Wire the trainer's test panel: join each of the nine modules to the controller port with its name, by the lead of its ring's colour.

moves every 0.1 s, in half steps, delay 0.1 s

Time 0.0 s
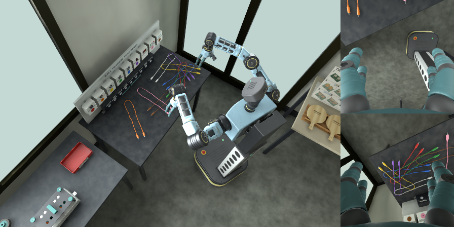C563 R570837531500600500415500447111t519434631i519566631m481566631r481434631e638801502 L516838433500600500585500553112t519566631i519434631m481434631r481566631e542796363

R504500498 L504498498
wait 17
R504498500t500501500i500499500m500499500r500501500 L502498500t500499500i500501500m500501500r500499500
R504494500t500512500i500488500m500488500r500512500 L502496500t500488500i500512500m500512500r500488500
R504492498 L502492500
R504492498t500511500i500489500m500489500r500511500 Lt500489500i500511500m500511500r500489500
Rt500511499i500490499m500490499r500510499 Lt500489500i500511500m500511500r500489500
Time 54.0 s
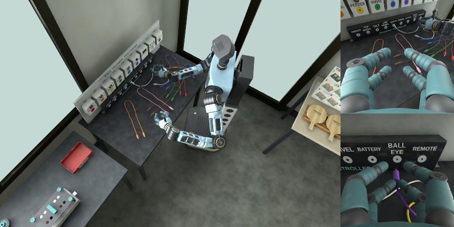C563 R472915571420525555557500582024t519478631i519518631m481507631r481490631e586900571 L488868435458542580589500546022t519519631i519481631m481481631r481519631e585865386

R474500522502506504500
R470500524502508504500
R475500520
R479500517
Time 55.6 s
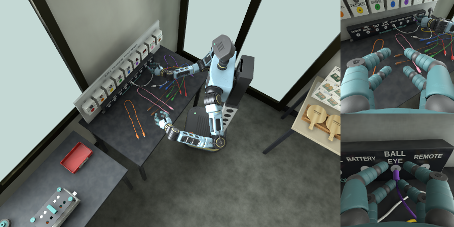C563 R464915577422523558560500580024t519478631i519518631m481507631r481490631e579898571 L488868435458542580589500546022t519519631i519481631m481481631r481519631e585865386

R485500513
R483500515
R483502515
R481500517
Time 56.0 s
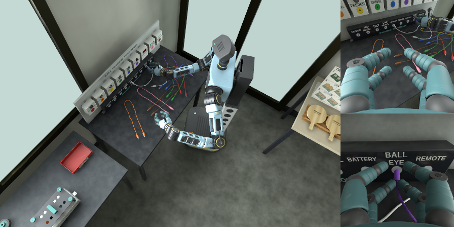C563 R463915578420524555557500582024t519478631i519518631m481507631r481491630e579898572 L488868435458542580589500546022t519519631i519481631m481481631r481519631e585865386

R477500518
R475502520
R481502517
R483502515502500502500i500505500
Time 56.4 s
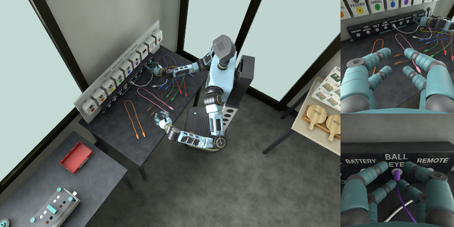C563 R461915579420524555557500583024t519478631i519518631m481508631r481491630e577898572 L489868435458542580589500546022t519519631i519481631m481481631r481519631e585865386

R496500506e505504488
R508496499r500510496e515508485
R510496497m500490496e517508485
hold
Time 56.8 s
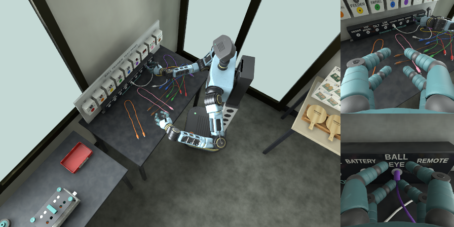C563 R461915579420524555556500583028t519478631i519522631m481508631r481490630e578898571 L488868435458542580589500546022t519519631i519481631m481481631r481519631e585865386

hold
hold
hold
hold
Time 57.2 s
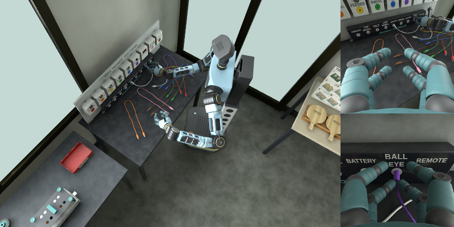C563 R462915579420523555557500582029t519478631i519523631m481508631r481490630e579899570 L488868435458542580589500546022t519519631i519481631m481481631r481519631e585865387

Rt500503500i500496501m500508500r500491501
Ri500496500m500515500r500488501
R506496498m500516500r500487501
R517486491m500508500r500494500
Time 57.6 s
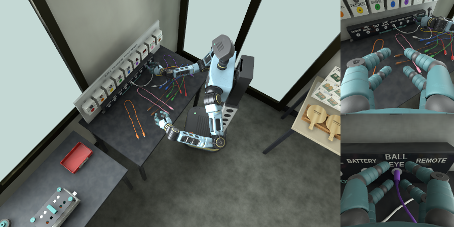C563 R462915578420523555556500583024t519480631i519520631m481516631r481482631e580899570 L488868435458542580589500546022t519519631i519481631m481481631r481519631e585865386

R534474478m500501500r500500499
R553464459500494500500r500502500
R566458442498486500500m500498500r500502500
R569460433498474498500
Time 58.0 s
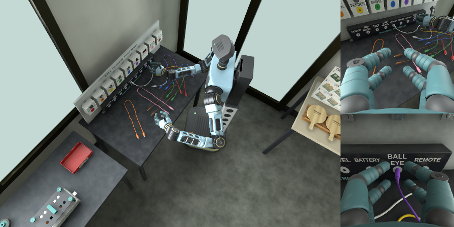C563 R467911574419523554555500583022t519480631i519519631m481520631r481480631e583900570 L488868435458542580589500546022t519519631i519481631m481481631r481519631e585865386

R565468428498464498500e568508531
R559480430498458496500e563502544
R551488431498454496500
R547492433498452496500
